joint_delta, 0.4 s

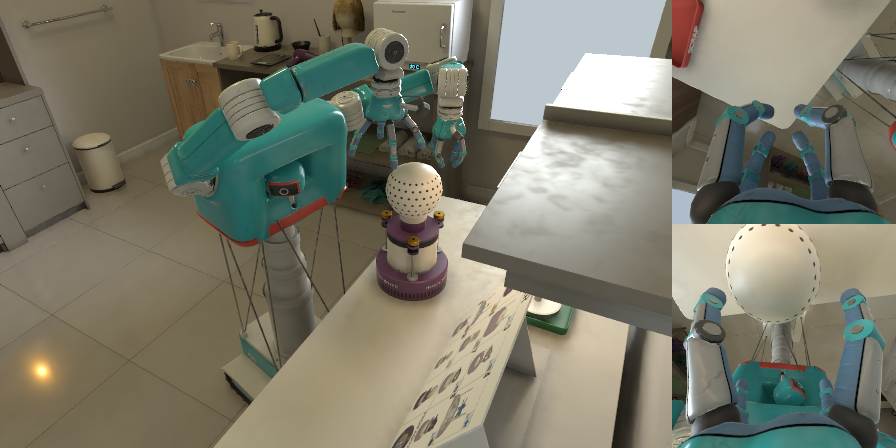R joints 132 25 -82 61 -52 102 16, 425 26 345, -1 1 -100, -63 -78 0, 126, tips 0 -78 120, 77 0 121, 0 77 121, -77 0 121. L joints 87 81 -57 116 -71 101 -32, 400 309 202, 0 1 -100, 0 -100 -1, 34, tips 0 24 123, 23 0 123, 0 -23 123, -23 0 123. Torso joints 345. Base. Camera 1046 -705 783, -62 56 -55, 70 71 -6

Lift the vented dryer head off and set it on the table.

R501503501506501499503500t500501501i500500500m500500500r500500500 L502500501502501501503501t500500500i500500500m500500500r500500500 B562498539
